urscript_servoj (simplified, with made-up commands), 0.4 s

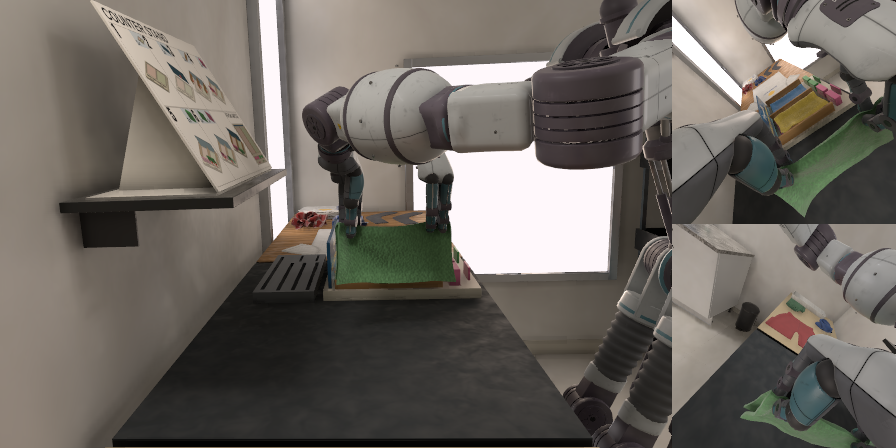R joints 85 29 -79 121 75 -61 -1, 471 142 232, 1 2 -100, 0 100 2, 1, tips 22 36 153, 31 57 153, 7 57 153. L joints 87 51 -75 102 104 -65 -47, 646 135 230, 1 0 -100, 1 100 0, 0, tips 22 -45 154, 30 -66 156, 6 -65 155. Torso joints 526. Base. Camera 597 1208 434, 7 -98 -18, -100 -7 -4
right: servoj([1.4872, 0.5081, -1.3845, 2.1091, 1.3075, -1.0715, -0.0201])
right: rq_move(253)
right: set_thumb([0.022, 0.036, 0.153])
right: set_index([0.031, 0.057, 0.153])
right: set_middle([0.007, 0.057, 0.153])
left: servoj([1.5133, 0.8894, -1.3020, 1.7782, 1.8153, -1.1391, -0.8213])
left: rq_move(254)
left: set_thumb([0.022, -0.045, 0.154])
left: set_index([0.030, -0.066, 0.156])
left: set_middle([0.006, -0.065, 0.155])
set_torso([0.526])
set_base([0.000, 0.000, 0.0000])

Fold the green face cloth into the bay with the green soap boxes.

right: servoj([1.4811, 0.6684, -1.3638, 2.1808, 1.3907, -1.0573, -0.1164])
right: rq_move(255)
right: set_thumb([0.023, 0.052, 0.148])
right: set_index([0.029, 0.048, 0.149])
right: set_middle([0.007, 0.055, 0.152])
left: servoj([1.5263, 0.7769, -1.3154, 1.7820, 1.7421, -1.1128, -0.6977])
left: rq_move(255)
left: set_thumb([0.023, -0.067, 0.147])
left: set_index([0.029, -0.049, 0.149])
left: set_middle([0.006, -0.060, 0.152])
